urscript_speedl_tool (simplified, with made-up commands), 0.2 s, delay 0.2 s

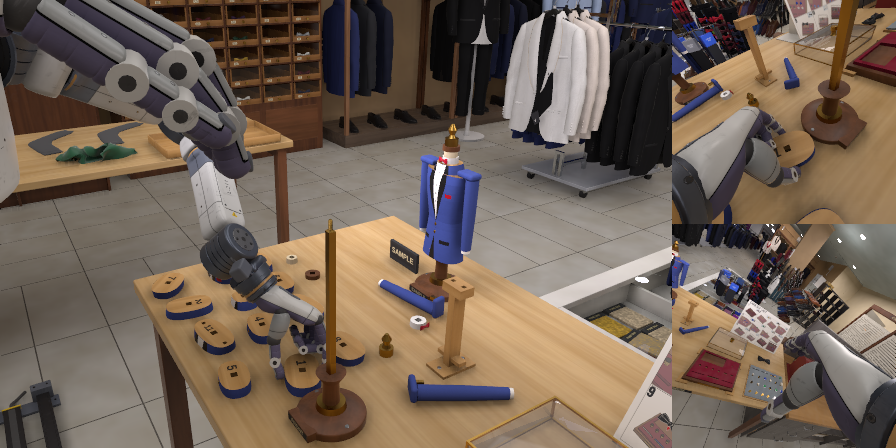R -105 92 238, 31 94 12, 88 -34 33, 96, tips 15 -12 123, 21 106 124, 4 106 125, -13 107 122, -28 104 102. L -54 592 770, 7 91 -42, -99 0 -15, 36, tips 15 -11 124, 15 -81 126, 7 -44 74, -10 -41 65, -21 -40 59. Camera 1458, 0 40 92, 100 0 0

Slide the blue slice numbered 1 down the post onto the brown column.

right: speedl(in_tool([0.000, 0.000, 0.000, 0.00, 0.00, 0.00]), a=5)
right: rq_move(0)
right: set_thumb([0.000, 0.000, 0.000])
right: set_index([0.000, 0.000, 0.000])
right: set_middle([0.000, 0.000, 0.000])
right: set_ring([0.000, 0.000, 0.000])
right: set_little([0.000, 0.000, 0.000])
left: speedl(in_tool([0.000, 0.000, 0.000, 0.00, 0.00, 0.00]), a=5)
left: rq_move(207)
left: set_thumb([0.000, -0.025, -0.006])
left: set_index([0.005, 0.026, -0.007])
left: set_middle([0.000, 0.000, -0.006])
left: set_ring([0.000, 0.000, -0.006])
left: set_little([0.000, 0.000, 0.000])
